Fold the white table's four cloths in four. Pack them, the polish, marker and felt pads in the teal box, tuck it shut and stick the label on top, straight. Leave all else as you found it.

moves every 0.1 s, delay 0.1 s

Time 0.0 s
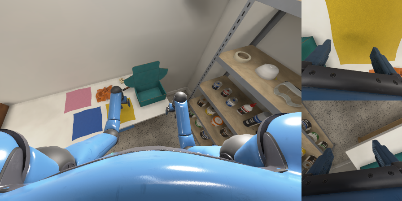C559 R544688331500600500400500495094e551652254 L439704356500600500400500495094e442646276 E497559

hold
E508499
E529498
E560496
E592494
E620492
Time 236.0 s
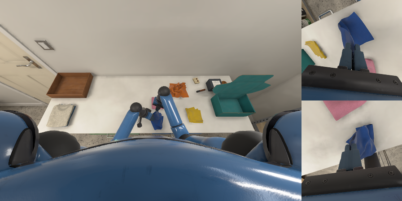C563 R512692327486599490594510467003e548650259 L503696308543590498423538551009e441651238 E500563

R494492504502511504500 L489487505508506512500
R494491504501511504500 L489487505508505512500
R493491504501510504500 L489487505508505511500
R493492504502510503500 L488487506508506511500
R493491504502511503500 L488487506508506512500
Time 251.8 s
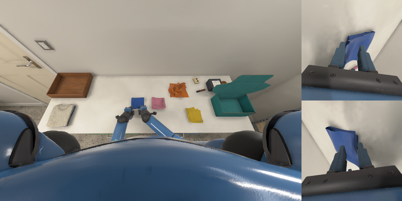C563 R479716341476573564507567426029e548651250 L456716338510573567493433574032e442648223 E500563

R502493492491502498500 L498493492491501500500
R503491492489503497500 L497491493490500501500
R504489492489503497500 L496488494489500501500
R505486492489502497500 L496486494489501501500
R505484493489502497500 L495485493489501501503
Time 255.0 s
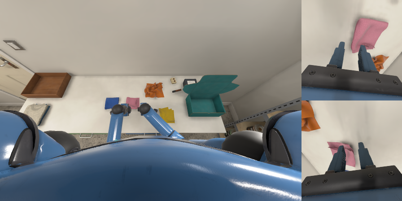C563 R482704332487592537504538408033e544651253 L452703331508592537496463593035e443650229 E500563

B500485500
B500493500
hold
hold
hold
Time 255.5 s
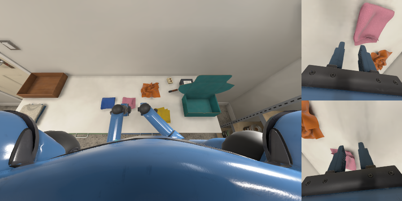C563 R482704332487592537504538408033e545651253 L452704331508592537496463593035e444650229 E500563

hold
hold
R512495509498501500500 L510494510498500501500
R521490518495501499500 L517490520495501501500
R523488522494501499500 L519489524494502500500
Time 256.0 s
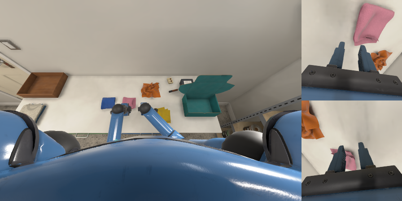C563 R484703334488592536504537407033e545651254 L454703333508593536496464593035e444650232 E500563

R523489523494502499500 L518490524494501500500
R523490523495502499500 L518490524495501501500
R523491522495502498500 L518490523495501501500
R523492521495502498500 L518491522495501501500
R522494521495502499500 L517493523495501500500
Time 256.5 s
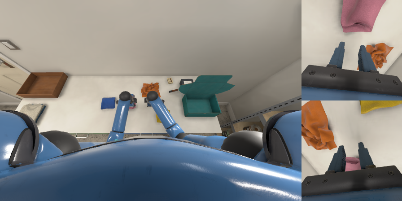C563 R499697347491596525501525403033e543649264 L465697347507596525499475597035e447651256 E500563

R521496523495501499500 L516496524495502500500
R521497523494501498500 L515498524494501501500
R521498523494501498500 L514498523494500501500
R520499523495501498500 L514499523495500502500
R520500523495501498500 L514499523495500502500
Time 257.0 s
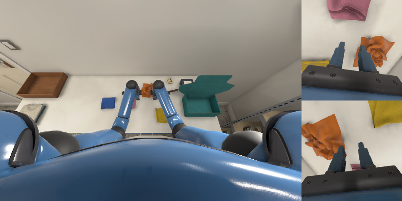C563 R510695358493599516499516401033e542646275 L473695359506599516500484599035e451647272 E500563

R520499523495500497500 L513499523494500502500
R520499524495500497500 L513499524494500502500
R519500524494500498500 L512499524495500502500
R519500524494500498500 L512500524495500502500
R517499523495500498500 L511500522495500502500
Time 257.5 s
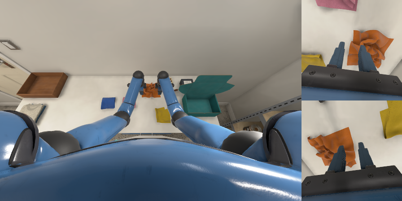C563 R521695371498600505499505400033e541638291 L480695372502600505501495600035e458638292 E500563

R510499514 L506498513
R503499504500500499500 L502499504
hold
hold
L499499499500500500500
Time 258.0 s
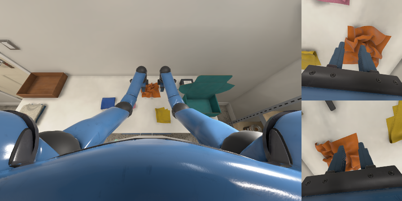C563 R525695377500600500500500400033e541633299 L483695378500600500501500600035e461631301 E500563

hold
hold
R499500501
hold
L500499499
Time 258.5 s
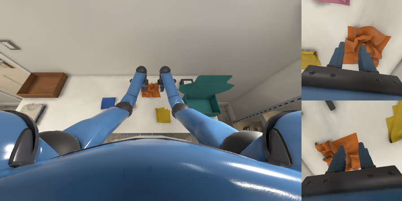C563 R525695378500600500500500400033e541633299 L483695378500600500501500600035e461631301 E500563

hold
hold
R500502500 L500502500
R500509500e500508501 L500509500e500509500
R500517500e500517501 L500517500e500518500
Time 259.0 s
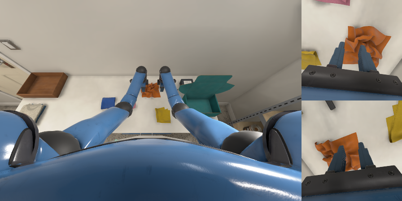C563 R525695378500600500500500400033e541633299 L483695378500600500501500600035e461631301 E500563

R500523500e500521501 L500523499e500522500
R500524500e500520501 L500524500e500520500
R500522500e500519501 L500522500e500519500
R500518500e500519500 L500517500e500519500
R500510500e500519500 L500510500e500519500
